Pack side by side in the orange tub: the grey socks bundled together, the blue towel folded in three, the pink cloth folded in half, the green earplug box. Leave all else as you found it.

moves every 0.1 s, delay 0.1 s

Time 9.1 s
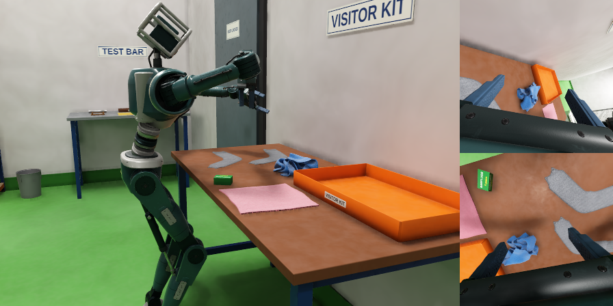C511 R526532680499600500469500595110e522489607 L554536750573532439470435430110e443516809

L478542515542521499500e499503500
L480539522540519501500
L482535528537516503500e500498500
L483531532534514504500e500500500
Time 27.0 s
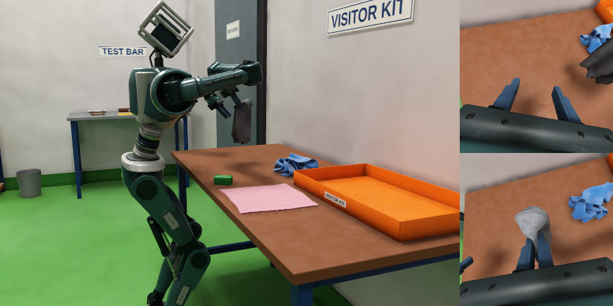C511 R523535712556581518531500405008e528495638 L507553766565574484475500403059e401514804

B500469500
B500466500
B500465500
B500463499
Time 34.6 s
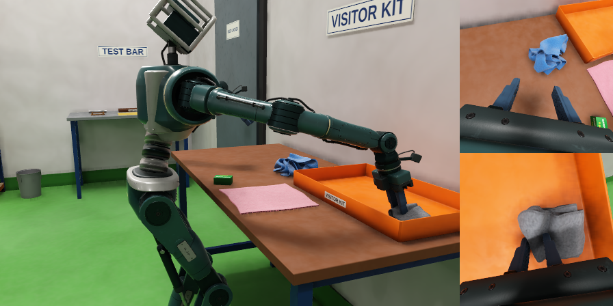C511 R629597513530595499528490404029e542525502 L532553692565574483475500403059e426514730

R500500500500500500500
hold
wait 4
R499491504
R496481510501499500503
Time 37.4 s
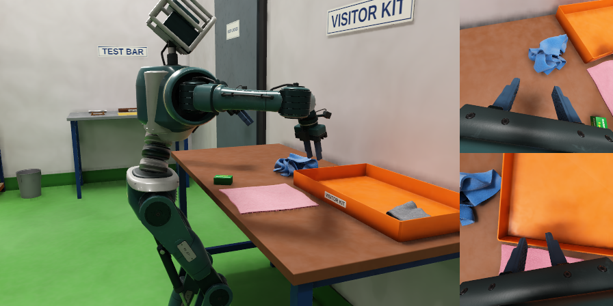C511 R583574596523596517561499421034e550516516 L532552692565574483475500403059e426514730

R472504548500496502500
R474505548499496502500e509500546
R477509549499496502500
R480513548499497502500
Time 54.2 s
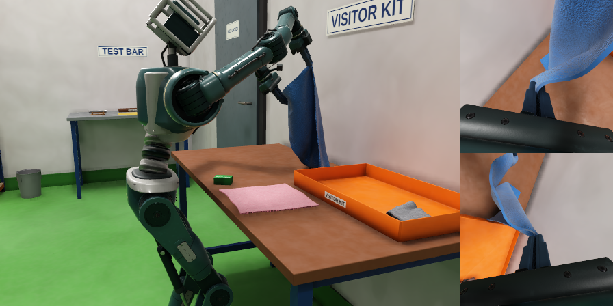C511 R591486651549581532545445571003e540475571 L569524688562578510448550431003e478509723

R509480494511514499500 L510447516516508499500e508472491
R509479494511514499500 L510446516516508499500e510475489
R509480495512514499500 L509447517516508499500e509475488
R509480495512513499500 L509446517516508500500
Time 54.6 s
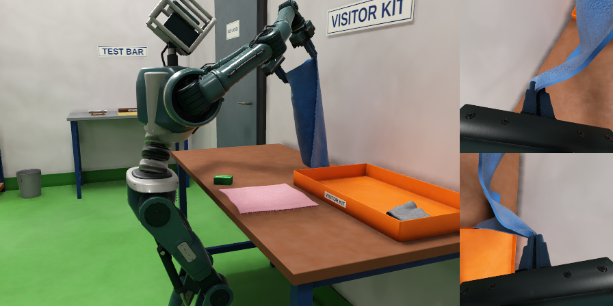C511 R596476648558575533558434548003e539472569 L574499696565573521441566454003e482494718

R508480494512513499500 L510446516517508500500
R508480494513513499500 L510447516517507500500
R508480494513512499500 L509449515516507500500
R508482495511510500500 L508452514515506501500
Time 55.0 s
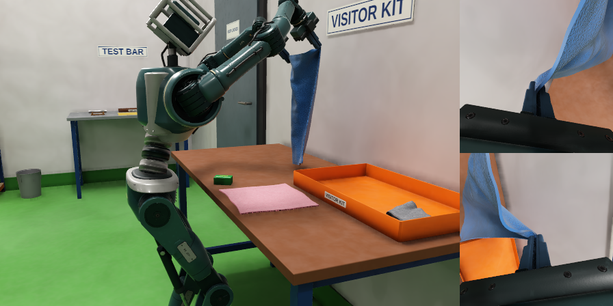C511 R599469646564568534563427526003e538470568 L577479702567568529437573474003e485486712

R506486496509508500500 L506464511511505501500
R504491498506505500500 L504477507507503500500
R502496499 L502490504
L501497501502501500500
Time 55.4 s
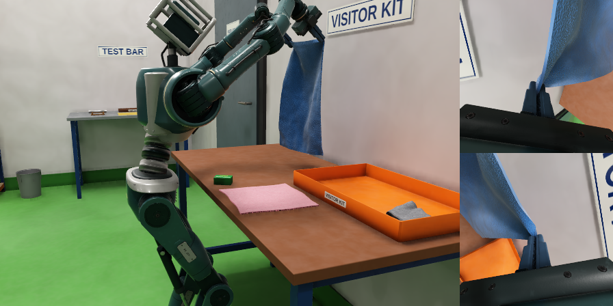C511 R601463644569564535565425509003e537468568 L580463706569564534435575490003e488477705

hold
hold
hold
hold
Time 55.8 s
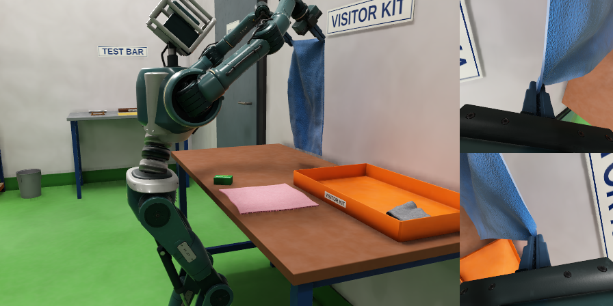C511 R601462644569563535565425508003e537468568 L580463706569564535434575492003e488477705

hold
hold
hold
B500499500
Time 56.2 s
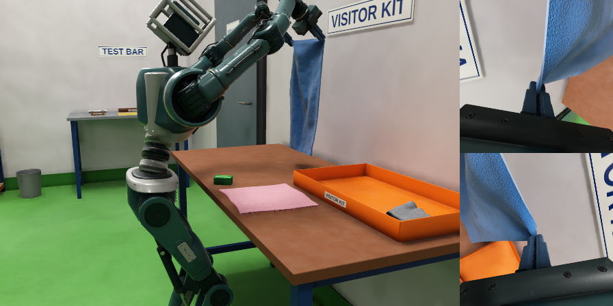C511 R601462644569564535565425508003e537468568 L580463706569564535434575492003e488477705

B500497500
B500494500
B500491500
B501487500
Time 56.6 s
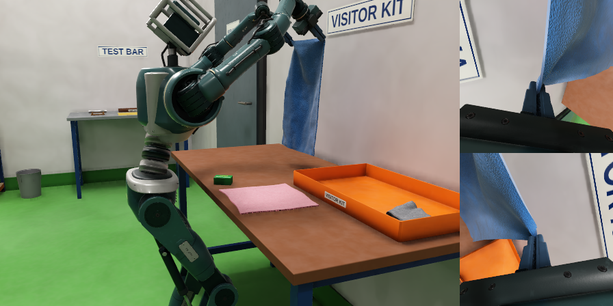C511 R602463643569564535565425508003e537468567 L581463706569564535434575492003e488477704

B501483500
B501479500
L500499499 B501476500
R500499499 B501473500
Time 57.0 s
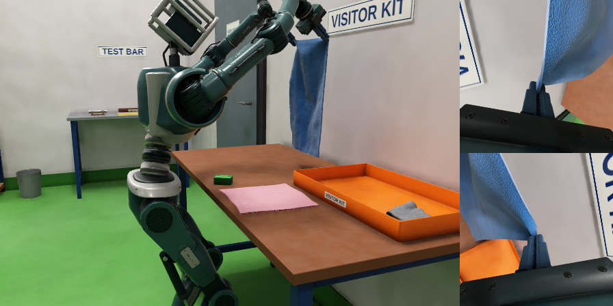C511 R604463636569564535565425508003e540468560 L583463699569564535434575492003e491477697

B501471500
B502469500
B502466500
B502464501
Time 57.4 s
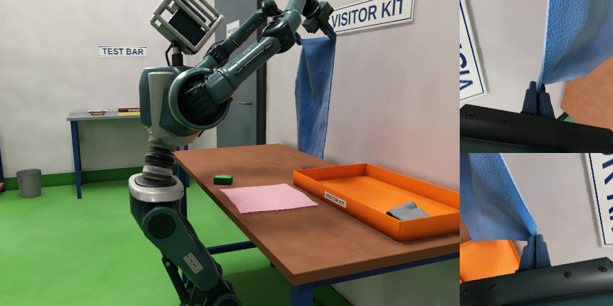C511 R608462625569564535565425508003e544468549 L587463688569564535434575492003e495477686

B501463501
B502462500
B502461500
B502460500
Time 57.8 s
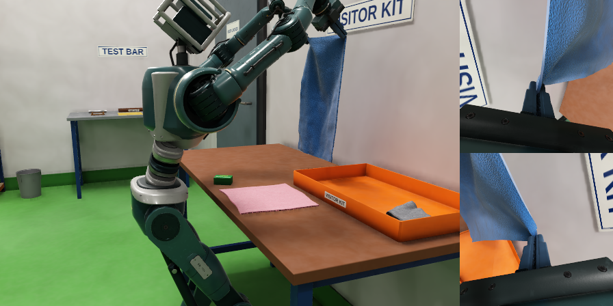C511 R614462610569564535565425509003e549468535 L592463673569564535435575492003e500477671

B501460500
B502460500
B502461500
B502462500
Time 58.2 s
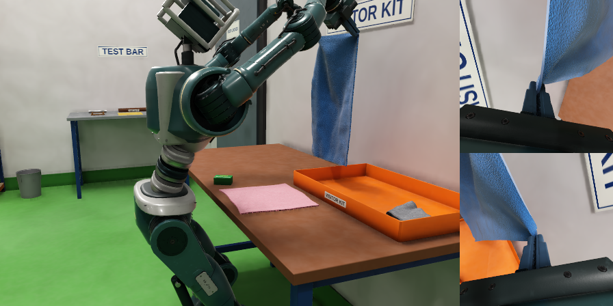C511 R620462595569564535565425509003e555468519 L598463657569564535435575492003e506477656

B501463500
B501465500
B502467500
B502469501
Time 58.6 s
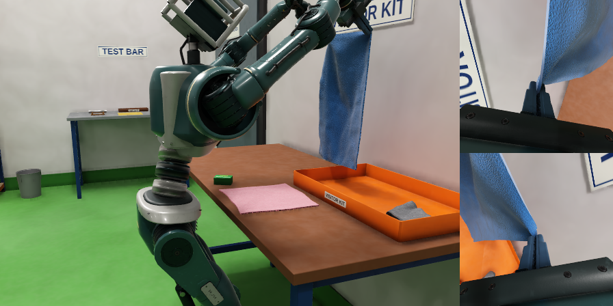C511 R625462580569564535565425508003e561468504 L604463643569564535434575492003e512477641

B501471501
B501474500
B501478500
B501481500
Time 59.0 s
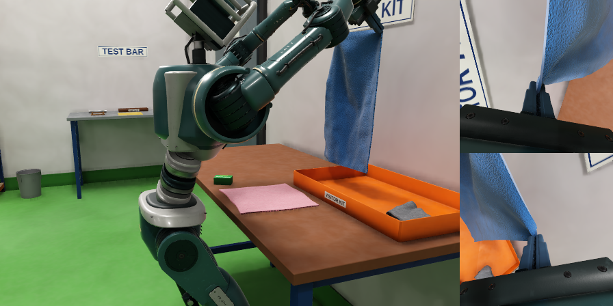C511 R630462568569564535565425509003e565468493 L608463631569564535434575492003e516477629

R500500501500501500500 B501484500
B501487500
B500491500
R500500501 B500495500
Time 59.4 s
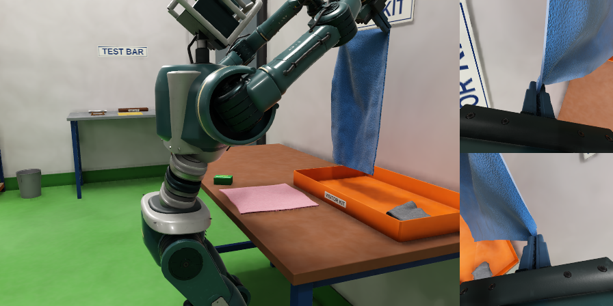C511 R633462561569564535565425508003e568468485 L611463624569564535434575492003e519477622

hold
hold
hold
hold
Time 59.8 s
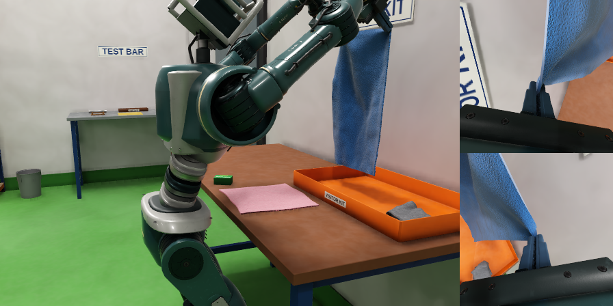C511 R633462561569564535565425508003e568468485 L611463624569564535434575492003e519477622

hold
hold
hold
hold
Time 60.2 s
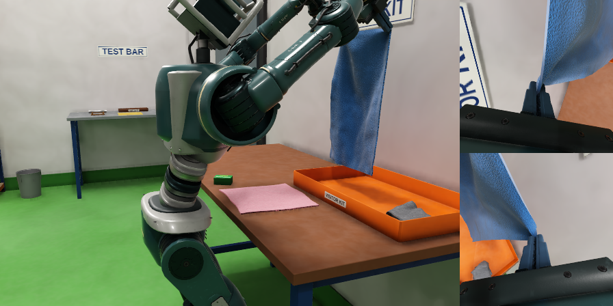C511 R633462561569564535565425508003e568468485 L611463624569564535434575492003e519477622

hold
hold
hold
hold
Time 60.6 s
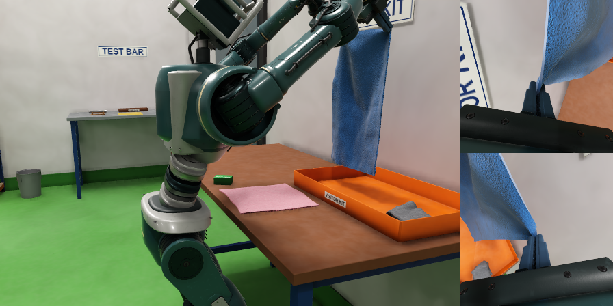C511 R633462561569564535565425508003e568468485 L611463624569564535434575492003e519477622

hold
hold
hold
hold
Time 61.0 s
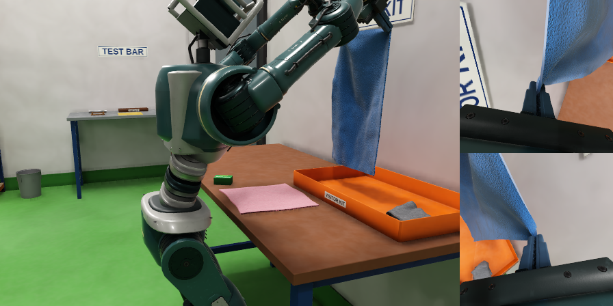C511 R633462561569564535565425508003e568468485 L611463624569564535434575492003e519477622

hold
hold
hold
hold
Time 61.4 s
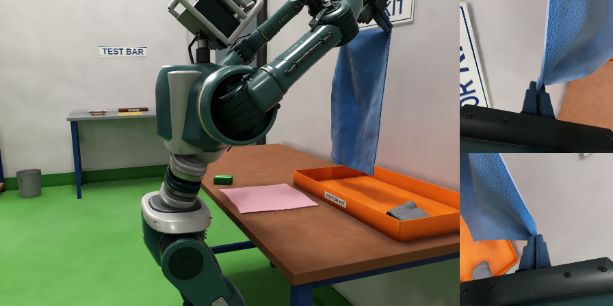C511 R633462561569564535565425508003e568468485 L611463624569564535434575492003e519477622

hold
hold
hold
hold
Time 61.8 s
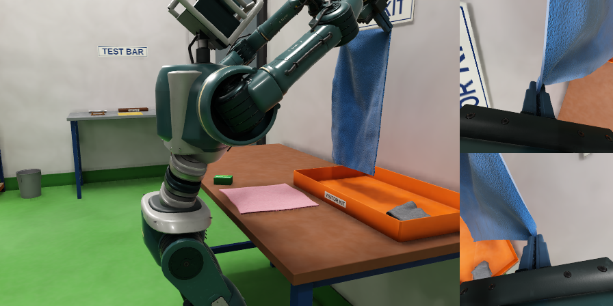C511 R633462561569564535565425508003e568468485 L611463624569564535434575492003e519477622

hold
hold
hold
hold
R504505497501501499500 L505505497501501498500
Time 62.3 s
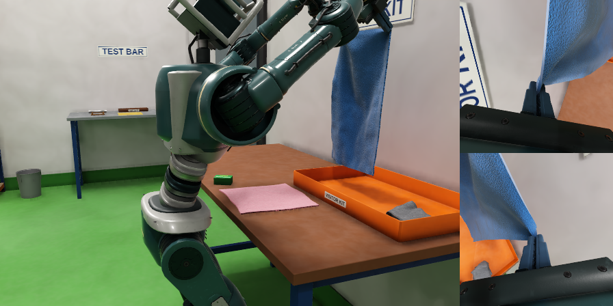C511 R633462561569564535565425508003e568468485 L611463624569564535434575492003e519477622

R509511494501501497500 L510511494501501497500
R515522491502502495500 L517522492502502495500
R517530490502502494500 L519530490502502494500
R511537492502501496500 L514536492501502496500
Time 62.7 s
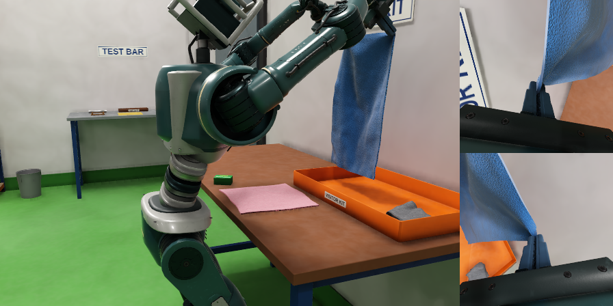C511 R636467559572560535562422506003e572471480 L615467621572560535438578494003e520480623

R503538495 L505537495
R493535496500500502500 L494535496500500501500
R485530495499500505500 L484531495499499504500
R475524491497499507500 L474524492498499507500
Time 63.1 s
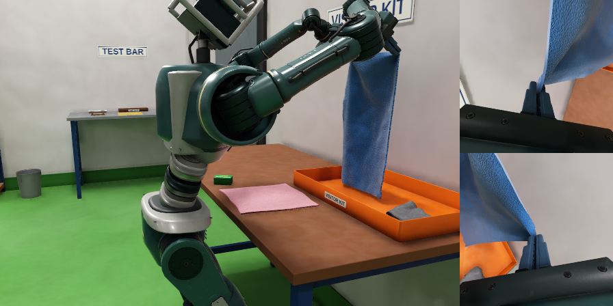C511 R638482556574558535560420504003e578478470 L618483619574558535440580496003e519488629

R468521488496498509500 L468520489497499509500
R464520487496498511500 L464519488496498511500
R463522487496498512500 L462521488496498512500
R463524487496498513500 L462524488495498514500
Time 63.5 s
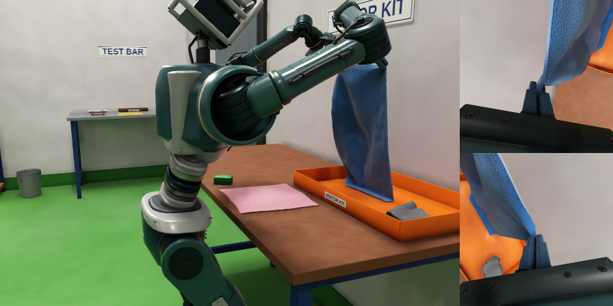C511 R623493551564569533570430510003e580480463 L603493614564569534430571490003e512491634

R463527487495498514500 L462527487495498515500
R463529488495498515500 L463529488495497515500
R466530488495498515500 L466531489495497515500e492500504
R475530491496498513500 L475531492496498513500e491498504
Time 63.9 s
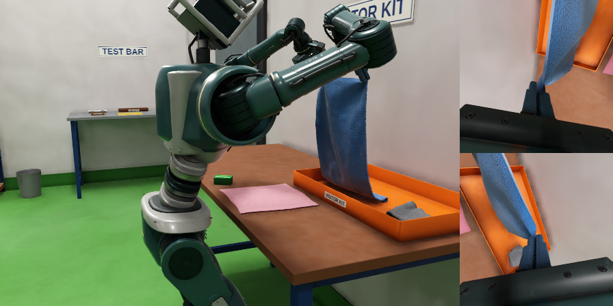C511 R610503547550581531581443515003e581482459 L590503610551580531419557485003e510493636

R487530495497498509500 L486530495497498510500e496502503
R503531501498499505500 L502530501e502509502
R516531506 L516531506e505512501
R526531509500500499500 L526532509500500499500
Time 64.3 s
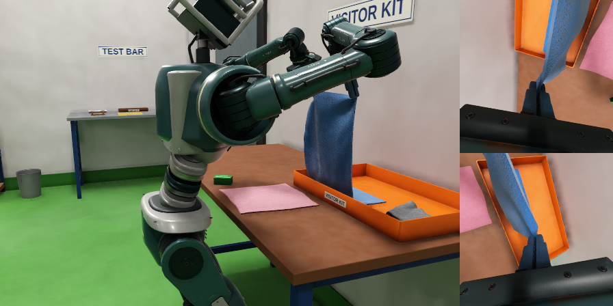C511 R605518545538588528588456520003e583489458 L584518608538588529413544480003e509495637

R531530510501500498500 L531531510501501498500
R533530510501500497500 L532530511501501497500
R533530511501500497500 L533530511501501497500
R532530511502500497500 L532531512501500497500
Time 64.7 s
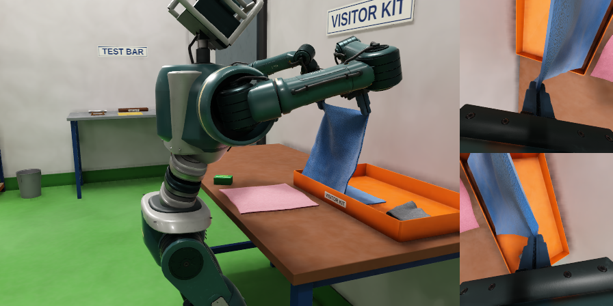C511 R616529548540587529587454519003e585495460 L595529612540587529413546481003e512500636

R532530511502501497500 L532530511501501496500e513519495
R532530510501501497500 L532530511501501496500
R532530511501501497500 L532531511501501497500
R532530511501500497500 L532530511501500497500
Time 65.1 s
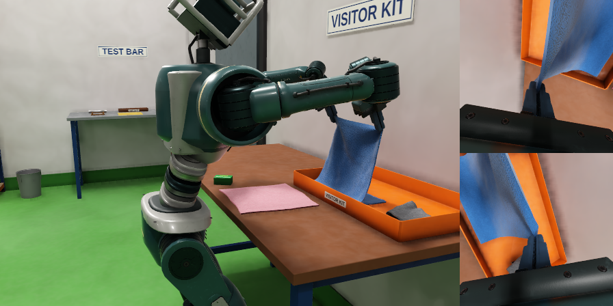C511 R630542553544585530585450518003e587502465 L609542616544585530415550483003e518507634

R532530510501500497500 L532530511501500497500
R530530510501501497500 L530530510501501497500
R526530509 L526530509
R514530505500500500500 L514530506500500500500
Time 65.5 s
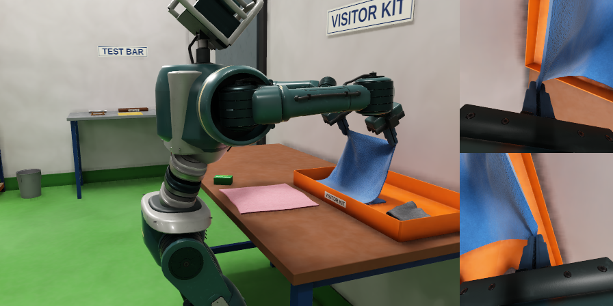C511 R643555557547583530583447517003e587510472 L622555621547583531417553484003e525513629

R501529500499499503500 L501529501499499503500
R485528494498499507500 L485528495497499506500
R473528490497498510500 L472527491496498509500
R465528487496498511500 L464528490496498511500
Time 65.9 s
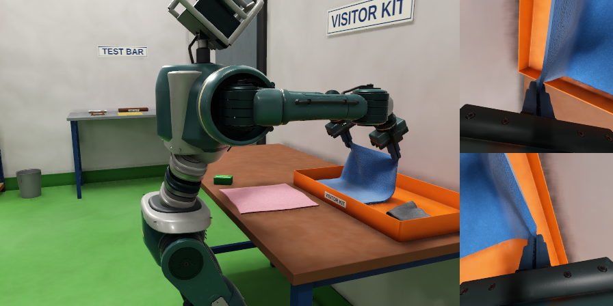C511 R643569557542586529586452519003e587518473 L622569621542586529414548482003e526519628

R463528486496498512500 L462528488496498512500
R462528486496498512500 L461528488496498513500
R462528486495498512500 L462528488496497513500
R462527486495498513500 L462528488496497512500
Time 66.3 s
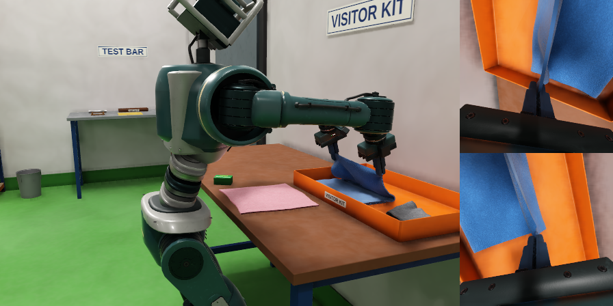C511 R627581551526593526592468523003e587522468 L606581616526593525408532477003e522523631

R463527486496498513500e500508492 L461527488496498512500
R462527486496498512500e499509490 L461527488496498513500
R463527486496497511510 L462527489496498512510
R468524488496498510504 L467524490496498511504
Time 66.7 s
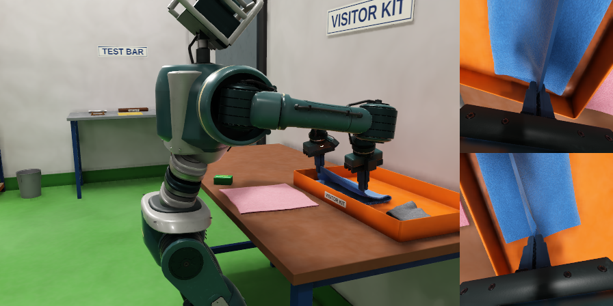C511 R613591546511597521595484527003e587525464 L592591612511597521405517473003e519526633

R474519491497498509510 L474518492497498509506
R485510495 L485510495
R494504498499500502513 L494504498500500502506
R499500500500500501500 L499501500500500501500
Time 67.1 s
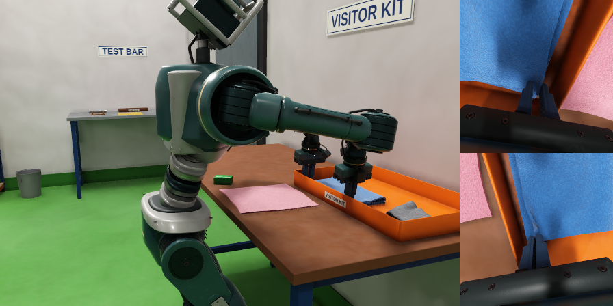C511 R602599543499598518595496530007e586529462 L581599609499598518405504470013e517529634

L501500500500500500497
R501500500
L500500500
hold
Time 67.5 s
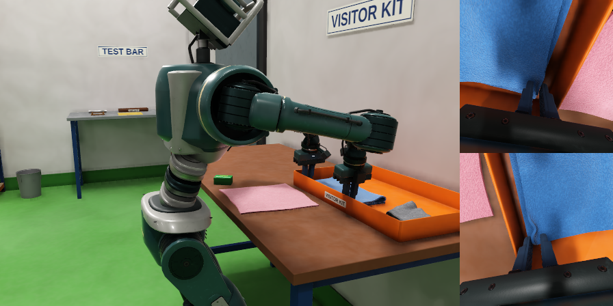C511 R602599543498598518595497530016e586530462 L581599608498598518405504470012e517529633

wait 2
L500500500500500500503
hold
L500500500500500500497
hold
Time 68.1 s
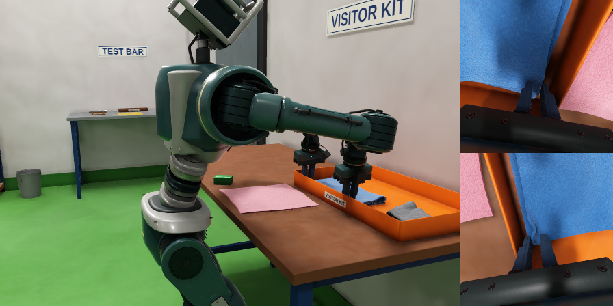C511 R602599543498598518595497530016e586530462 L581599609498598518405504470015e517529633

hold
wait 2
R499500501
L500500500500500500503
hold
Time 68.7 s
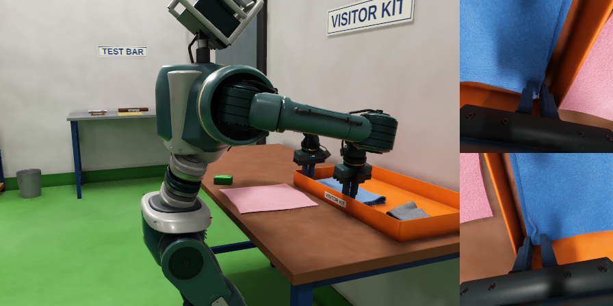C511 R601599543498598518595497530016e586530462 L581599609498598518405504470014e517529634

hold
L500500500500500500497
hold
hold
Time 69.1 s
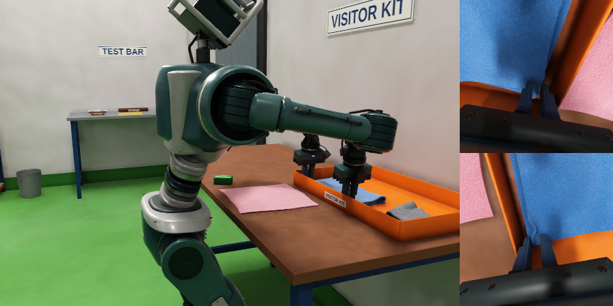C511 R601599543498598518595497530016e586530462 L581599608498598518405504470012e517529634

hold
R499489499498500501500 L499489500497500501500
R499476499497500502503 L499477500493500501505
R497462500500499502500 L498463499490499500500
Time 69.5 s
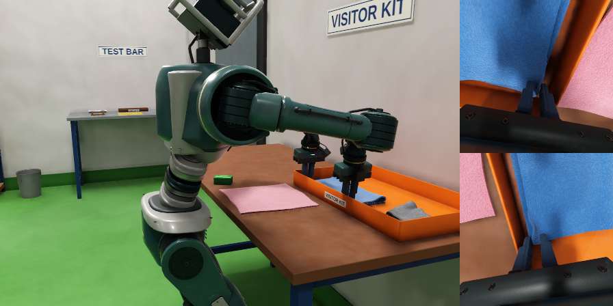C511 R601596543497599516595498530016e586529463 L580596609498599515405502470013e516528634

R494455500504499503504 L495456498489499498505
R487459499506500503500 L487460498489500497500
R476470500507501503504 L478471497489501497504
R463486502507501503500 L467486496489501497500
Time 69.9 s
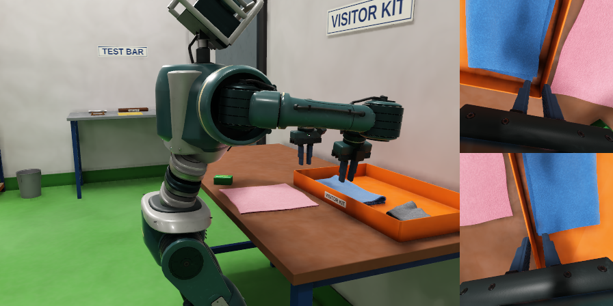C511 R597580543493597522595500530026e587522459 L576580608500600500405500470025e509523639

R454497503506501502505 L459497495489501497505
R448504503505501502500 L453504495488501497500
R445507503505500502504 L450506495487501497504
R445508503505500503500e499508500 L450507495487500497500
